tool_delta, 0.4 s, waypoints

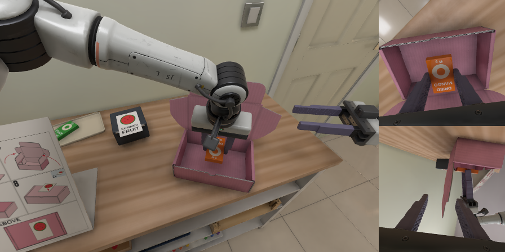R 319 323 362, -97 9 23, -23 0 -97, 62. L 80 406 317, 5 97 24, -98 0 22, 51. Base. Head 6 45. Camera 499, 0 70 71, 100 0 0

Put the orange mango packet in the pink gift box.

R500500500499500500500 L514500557499503499497 B500500500
